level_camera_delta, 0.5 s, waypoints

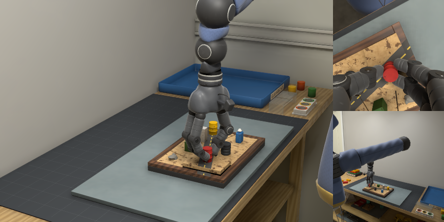R 101 581 1296, -1 100 -1, -86 -1 -52, 13, tips 0 -18 175, 15 18 177, -15 16 177. Camera 661, 0 34 94, 100 1 0

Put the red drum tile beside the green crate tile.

R500509501500500500487t500520491i500483493m500484494
